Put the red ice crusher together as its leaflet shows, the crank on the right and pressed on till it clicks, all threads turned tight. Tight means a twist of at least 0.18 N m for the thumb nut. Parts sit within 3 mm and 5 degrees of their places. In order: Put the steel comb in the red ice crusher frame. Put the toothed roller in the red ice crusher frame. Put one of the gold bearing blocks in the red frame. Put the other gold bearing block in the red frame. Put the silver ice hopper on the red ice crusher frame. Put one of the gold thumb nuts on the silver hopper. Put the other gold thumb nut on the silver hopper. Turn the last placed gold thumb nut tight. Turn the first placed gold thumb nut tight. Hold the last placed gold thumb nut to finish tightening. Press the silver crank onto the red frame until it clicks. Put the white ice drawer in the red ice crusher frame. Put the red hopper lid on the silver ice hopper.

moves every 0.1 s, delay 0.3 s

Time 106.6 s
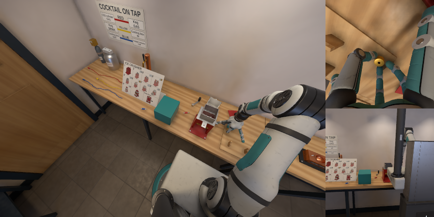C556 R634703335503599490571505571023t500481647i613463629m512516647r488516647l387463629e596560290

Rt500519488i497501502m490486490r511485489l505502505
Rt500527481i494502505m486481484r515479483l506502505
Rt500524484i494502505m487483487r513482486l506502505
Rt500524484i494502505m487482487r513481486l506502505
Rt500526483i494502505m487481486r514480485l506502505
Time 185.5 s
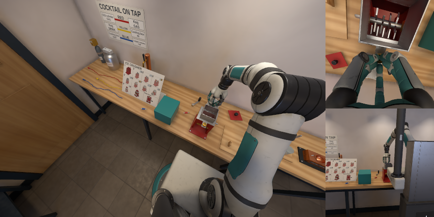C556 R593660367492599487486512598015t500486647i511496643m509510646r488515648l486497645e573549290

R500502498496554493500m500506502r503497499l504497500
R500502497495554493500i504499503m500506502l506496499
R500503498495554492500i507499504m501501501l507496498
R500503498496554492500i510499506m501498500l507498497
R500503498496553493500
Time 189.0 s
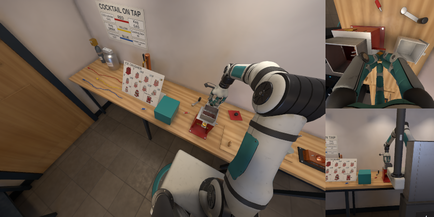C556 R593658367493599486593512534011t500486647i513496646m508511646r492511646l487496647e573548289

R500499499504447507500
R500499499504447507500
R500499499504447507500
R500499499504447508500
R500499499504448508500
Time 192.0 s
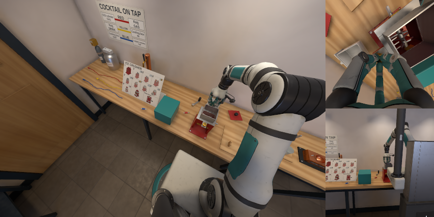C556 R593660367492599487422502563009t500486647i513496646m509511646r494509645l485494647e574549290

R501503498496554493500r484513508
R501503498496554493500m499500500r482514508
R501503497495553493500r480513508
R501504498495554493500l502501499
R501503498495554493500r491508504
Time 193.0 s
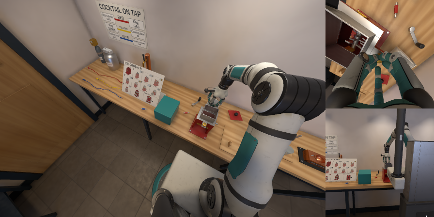C556 R593660367492599486592513537018t500486647i513495646m509511647r485517650l487497646e574549290

R501502498496554493500i507505503r504496498l498499501
R501502497496554492500
R500502498495554492500
R500502498496554493500i497496499r500497499l497501501
R500502498496554493500r499496498l495501502
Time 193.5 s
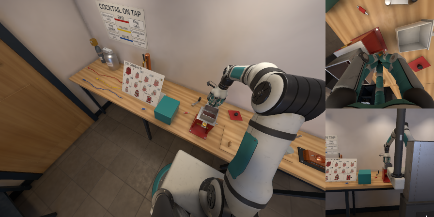C556 R593660367492599487588501453014t500486647i514498647m508512647r491513647l489495646e574549290

R500502498496554492500m499498499r498494497l493500502
R500501499496547493500r499492496l491498503
R500495498497528496500t500499500i497499498m500499500r500497499l491495504
R500491498i497500498r501500500l491492505
Ri499500499r501502501l499496502
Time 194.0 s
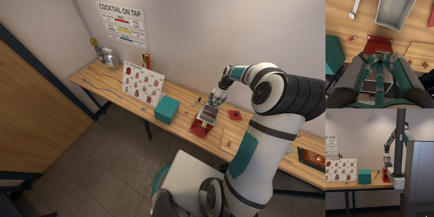C556 R593660367492599487511488401012t500486646i514495647m509511647r491511646l487499645e573549290

Ri501501501m500501500l505501499
Rl507503497
Rl505503497
R500498499501494501500
R500498499503475503500
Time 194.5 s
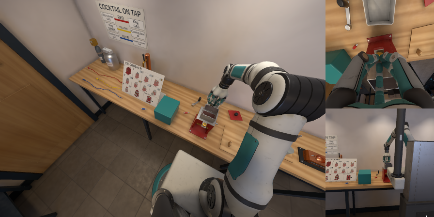C556 R593658367492599486495486401012t500485646i513495646m508511647r492511646l482493649e573548289

R500498499504457506500l501501500
R500499499504449507500
R500500499504447507500
R500499498504447507500
R501499498504447508500
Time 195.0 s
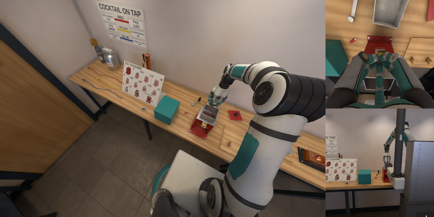C556 R593658367492599487547492412012t500485646i513496647m508512647r492511646l486496647e573548288

R501499498504447508500
R501499499504448507500
R500499499505448507500
R500499499504447508500
R500499498504447507500
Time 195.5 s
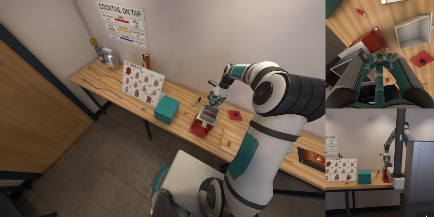C556 R593658367493599486599506489012t500485646i513496647m508512647r492511646l487496647e573548288

R501499499504447507500
R500499499504447507500
R500499498504448508500
R500499498504448508500
R501499499504447507500
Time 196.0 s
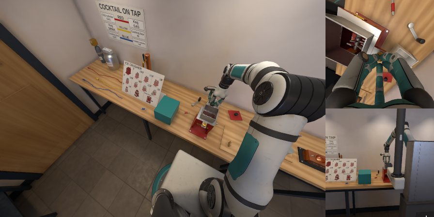C556 R593658367493599486563515577012t500485646i513496647m508512647r492511646l487496647e573548288

R501499499504447507500
R500499499504447507500
R500499498504448507500
R500499498504448507500
R501499499505447508500
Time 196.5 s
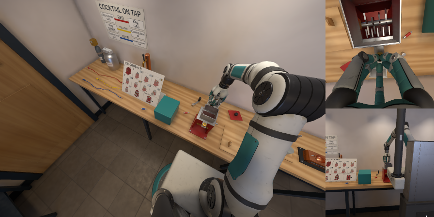C556 R593658367492599486480512597012t500485646i513496647m508512647r492511646l487496647e573548289

R501499499504447508500
R500499498504447507500
R500499498504447507500
R500499499505448507500
R501499499505448507500
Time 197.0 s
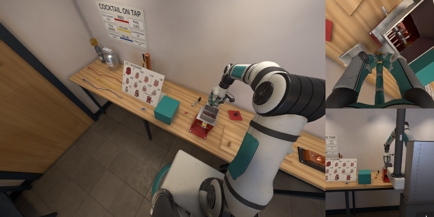C556 R593658367492599486407498538012t500485646i513496647m508512647r492511646l487496647e573548289

R501499498504447507500
R500501498504447507500
R500503499504449507500
R500505499503465505500
R500506498
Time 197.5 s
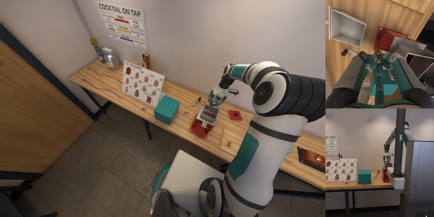C556 R593658367493599487424486436012t500485646i513496647m508512647r492511646l487496647e573548288

R500505498499514498500
R500502498497538495500
R500502498496551493500i501500500l500498500
R500502498496554493500r499501501
R500502498496554493500r498501502l499496501
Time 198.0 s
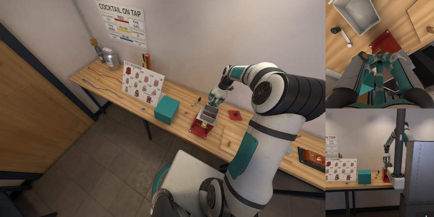C556 R593660367493599487435485426012t500485646i513496647m508512647r492511646l487497646e573549289

R501502498496554493500i499502498r496502503
R501503498495554493500i497503498r493503504l498497502
R501503498495554493500r491504505l499501500
R501503498495554492500i499500500r488504506l500502500
R501503498495554492500i500499501r486506506
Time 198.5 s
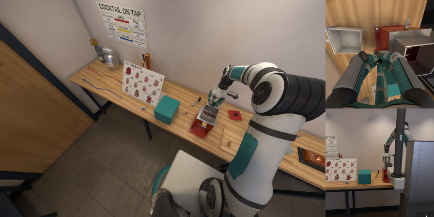C556 R593660367492599487401494513012t500485647i514496646m509512647r494511645l486493647e573549290

R501503498496554493500i501499501r483508507
R501504498496554493500r481511507l501501499
R501504498495554493500r482512507
R501504498495554493500r484513507
R502504498495554493500r485515507
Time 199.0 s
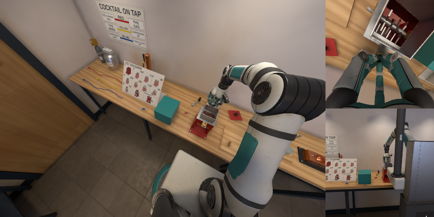C556 R593660368492599487465509593011t500485646i513496646m509512647r493508645l486495647e574549290

R502503498496554493500r487517507
R501503498496554492500r489519508
R501503498495554492500r491521508
R501503498495554493500r493521508
R502503498496554493500r494521507
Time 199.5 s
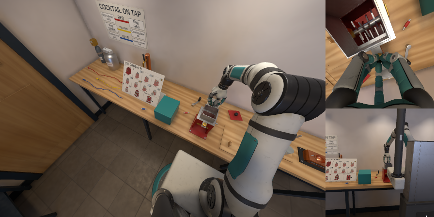C556 R593660368493599487558515580012t500485646i513496646m509512647r491509645l485495647e573549290

R502503498496554493500
R502503498496553493500r493519507
R500501498496553493500r501495499
R500501497496554493500t500501500i501501501r504486496l500498501
R500501498496554493500r505485495l499497502
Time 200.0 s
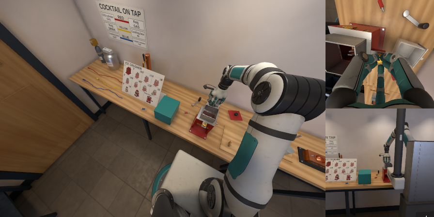C556 R593660367492599487600507495024t500485646i513495646m509512647r487528652l487497646e573549290

R500501498496554492500t500500501m499499500r503490496l499495503
R500502498496553492500i501502500m498499500l498494503
R500502498496553493500t500499502l497492503
R500503499496554493500
R500500499496544494500
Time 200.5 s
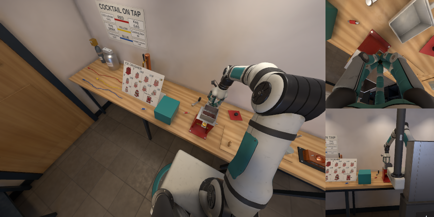C556 R593660367493599487560494420013t500487647i514496647m509512647r491513647l488497646e573549290

R500495499498523496500t500498499i499498500m501500499l498497500
R500493499t500497498l496497500
R500493498500502500500m501500500l498501499
R500496498t500500499l500501500
Rt500501501l501502500
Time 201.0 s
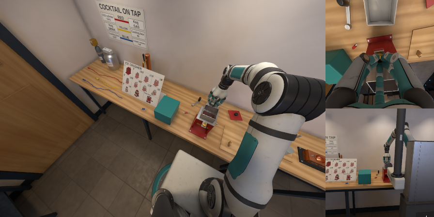C556 R593659367493599486495486401012t500486647i514496647m508511646r491512647l487494647e573548289

hold
R500499499501490501500
R501499498503469504500
R501500498504453506500
R501500498504448507500
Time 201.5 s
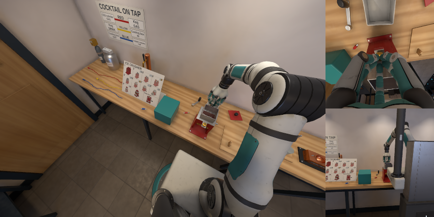C556 R593658367492599486500486401013t500485647i514495647m508511647r491512647l486496647e573548289

R500499499504448507500
R500499499504448507500
R500499499504447507500
R500499498504447507500
R500499498504447508500
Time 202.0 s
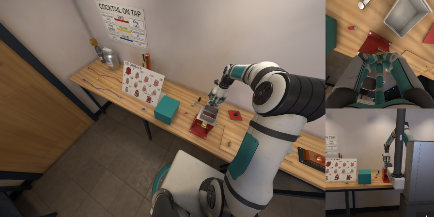C556 R593658367493599487573496432013t500486647i514495647m508511647r491512647l486496647e573548288

R500499498504447508500
R501499499504448507500
R501499499504448507500
R500499499504447507500
R500499498504447507500
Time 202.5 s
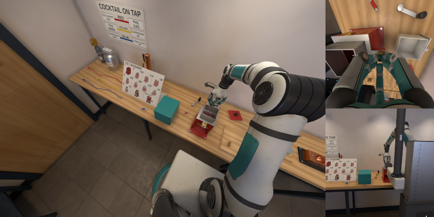C556 R593658367493599487594511532013t500486647i514495647m508511647r491512647l486496647e573548288

R501499498504447507500
R501499499503447507500
R500499499503448507500
R500499499504448507500
R500499498504447508500
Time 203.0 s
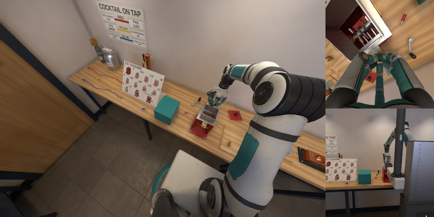C556 R593658367493599486524515596013t500486647i514495647m508511647r491512647l486496647e573548289

R500499498504447508500
R501499499504447507500
R501499499504447507500
R500499499504448507500
R500499499504448507500
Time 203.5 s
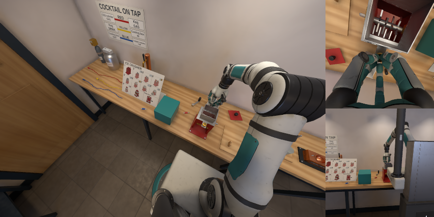C556 R593658367493599486433505574013t500486647i514495647m508511647r491512647l486496647e573548289

R500499498504447507500
R500499498504447508500
R500499499504447508500
R501499499504448507500
R501501499504448507500
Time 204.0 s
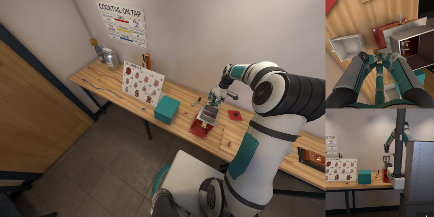C556 R593658367493599486400492495013t500486647i514495647m508511647r491512647l486496647e573548289

R500503498504451507500
R500506498503469505500
R501506498501492501500
R501504498499520497500
R500503499497541494500r501499500
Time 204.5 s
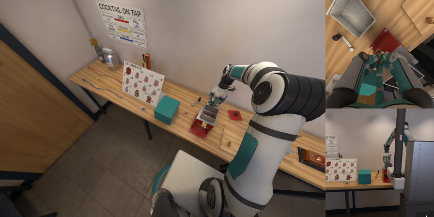C556 R593660367493599487447485417013t500486647i514495647m508511647r491512647l486496647e573549289

R501503499496551493500t500501500i500501499r501498500l501498500
R501503498496554493500i500502499r500497500
R501503498496554493500i499503498r497495501
R501503498496554492500i498503498r494493501
R501503498495554492500i496503498r494493500l500501500
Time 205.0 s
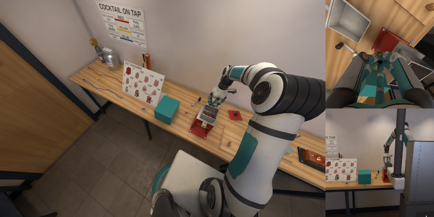C556 R593660367493599487410488459012t500486647i514495647m509511647r494513646l487495646e574549290

R501503498495554492500i498500500r498500500
R501503498496554492500t500499500r496501499
R501503497496554492500t500499499r494503499
R501503497496554493500m498501500r493504500
R501502498496554493500m497502500r497503501l500499500
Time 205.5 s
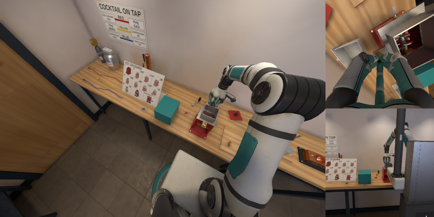C556 R593660368493599487415501553011t500486647i513497646m509511647r494510646l487495646e574549290

R501502498496554492500t500500501m496502500r502500501l500497501
R500503498496554492500
R500503498496554493500m499502500r504498500l501500500
R501503498496554493500i503501501m500503501l502501499
R501503498495554493500i505502502m501504502l503502498
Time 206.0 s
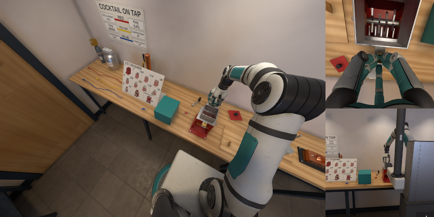C556 R593660367493599487497513599015t500485647i513495646m508510646r489513647l486495647e573549290

R501503498495554492500i507503503m502504502l503502498
R501503498496554492500i509504504m503502502l504502497
R500503498496554492500i511506505m502500501l505501497
R500503498496554492500i504501502m499497499l499499501
R501504499496554492500i507501504
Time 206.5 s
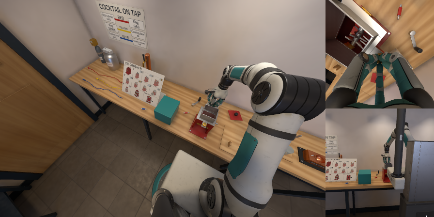C556 R593660367493599486581514556014t500485647i511495645m508514648r492512647l487496647e573549290

R501504498496554493500i510500505r500499500
R501503498496554493500i514501507r501498499
R501503497496554493500i518501507m499499499r501496499
R500503498496553492500i521500508m499498498r502495498
R501503498496554492500i523500508r502494498
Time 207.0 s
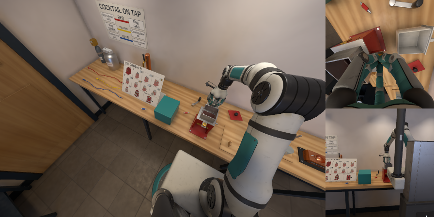C556 R593660367493599487589501454014t500485647i509496644m509512647r491513647l487496647e573549290

R501504498496554493500i523499508m500499499r501498499
R501504498496554493500i523497508m500499500r500501500
R501500498496540495500i522495508r499503501
R501495498498519497500i521493508
R502494498499506499500i513492505
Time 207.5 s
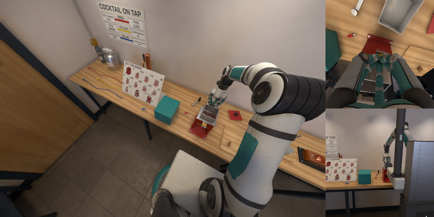C556 R593660368493599487512488401012t500485647i512499645m509513647r493509646l487495647e573549290

R500494498i491499497
Ri485503495
Ri486504495
hold
R501498499501486502500i496501498
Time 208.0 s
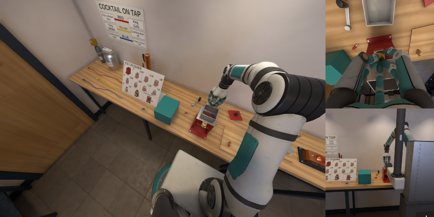C556 R593658367493599486494486401012t500485647i522493650m508511647r492511647l487496647e573548289

R500498498503465505500
R500498498504452507500
R500499498504448508500
R501499499504448508500
R501499499505448507500
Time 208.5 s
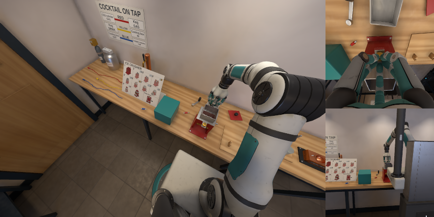C556 R593658367493599486537490408012t500485647i514495647m508511647r492511647l487496647e573548288

R500499499505447507500
R500499498504447507500
R500500498504447507500
R501499499504447507500
R501499499504447507500
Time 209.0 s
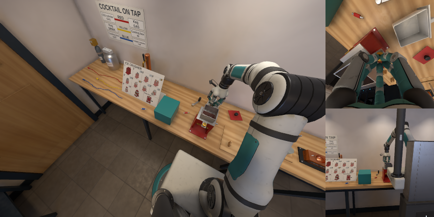C556 R593658367493599487595503469012t500485647i514495647m508511647r492511647l487496647e573548288

R500499498504448508500
R500499498504448508500
R501499498504447507500
R501499499504447507500
R500499499504447507500
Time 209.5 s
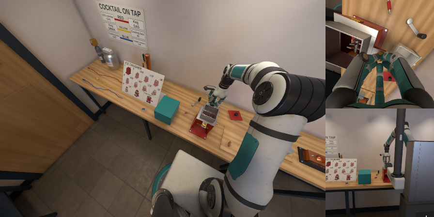C556 R593658367492599487578514561012t500485647i514495647m508511647r492511647l487496647e573548288

R500499499504447507500
R500499499504448507500
R500499498504448507500
R500499498504447507500
R501499499504447507500
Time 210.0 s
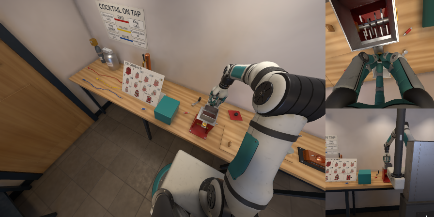C556 R593658367493599487491513599012t500485647i514495647m508511647r492511647l487496647e573548288

R501499499504447507500
R500499499504447507500
R500499498504448508500
R500499498504448508500
R501499499505447507500
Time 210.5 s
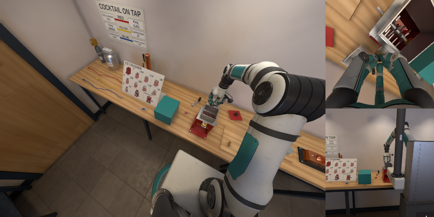C556 R593658367493599486408499539012t500485647i514495647m508511647r492511647l487496647e573548289

R501499499505447507500
R500499498504447507500
R500501498504448507500
R500504499504454506500
R501506499502473504500
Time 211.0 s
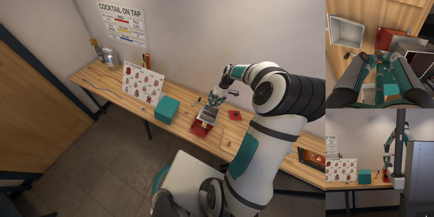C556 R593658367493599487412487454012t500485647i514495647m508511647r492511647l487496647e573548288

R500506498500497501500
R500504498498525497500
R501502498497544494500t500501499r499500500
R501502498496552492500i499501500r497500500l499499500
R501503498496554492500t500502499r495499501l498498501
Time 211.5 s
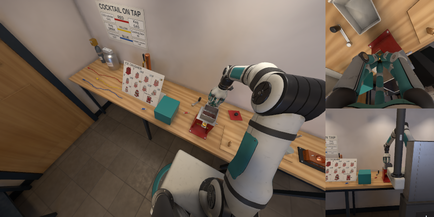C556 R593660367492599487442485420012t500485647i514495646m508511647r493512646l487496646e573549289

R500503498496554493500t500501500r494499502l498497501
R500503499496554493500r492499503l497497502
R501503499495554492500t500499501i497501499r490499504l496498503
R501503499495554492500t500499500i499500500r498501501l500501500
R501503498496554493500r496504503
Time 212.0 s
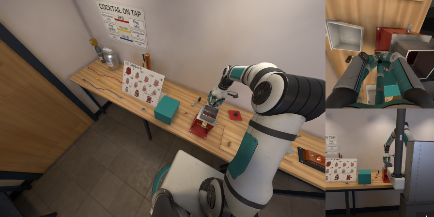C556 R593660367492599487401494510010t500487646i514495647m509511647r494510645l487494646e573549290

R501503497496554493500i501500500r494508505
R501503497495554493500m499501500r490511506
R501503498495554493500m498502500r488513507
R501503498495554492500r486514507
R501503498496554492500r484514508
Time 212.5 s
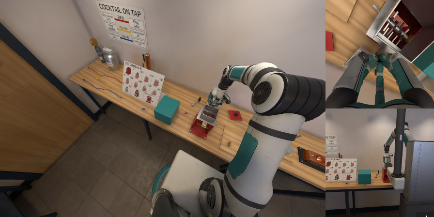C556 R593660367492599487445507583010t500486646i513496647m509511646r494509645l486495647e573549290

R501503498496554493500m500499500r483513507
R501503498496554493500m500499500r483513507l501501500
R501503498496554493500r484512507l502501499
R501503498496554493500r492507504l503501499
R500502498496554493500i498501499r508495498l503499499
